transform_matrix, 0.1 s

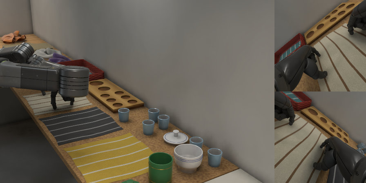R 413 -180 14, 2 11 -99, 98 -20 0, 42, tips 15 8 124, 15 85 125, 6 44 74, -10 41 66, -21 39 59. L 468 -13 14, -4 -10 -99, -93 37 0, 42, tips 15 -8 124, 15 -85 125, 7 -44 75, -10 -40 66, -21 -39 59. Base. Camera -380 -1375 602, 68 65 -35, 69 -72 0
right matrix: 0.200 0.980 0.021 0.413 0.974 -0.201 0.107 -0.180 0.109 -0.001 -0.994 0.014; gripper: 0.042; thumb: 0.015 0.008 0.124; index: 0.015 0.085 0.125; middle: 0.006 0.044 0.074; ring: -0.010 0.041 0.066; little: -0.021 0.039 0.059
left matrix: -0.368 -0.929 -0.039 0.468 -0.924 0.370 -0.099 -0.013 0.106 0.000 -0.994 0.014; gripper: 0.042; thumb: 0.015 -0.008 0.124; index: 0.015 -0.085 0.125; middle: 0.007 -0.044 0.075; ring: -0.010 -0.040 0.066; little: -0.021 -0.039 0.059
base: 0.000 0.000 0.000

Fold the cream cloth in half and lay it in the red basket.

right matrix: 0.201 0.980 0.011 0.412 0.974 -0.201 0.108 -0.180 0.108 -0.011 -0.994 0.010; gripper: 0.038; thumb: 0.016 0.012 0.124; index: 0.015 0.082 0.125; ring: -0.010 0.041 0.065
left matrix: -0.367 -0.929 -0.043 0.467 -0.924 0.370 -0.097 -0.013 0.106 0.004 -0.994 0.011; gripper: 0.039; thumb: 0.015 -0.011 0.124; index: 0.015 -0.083 0.125
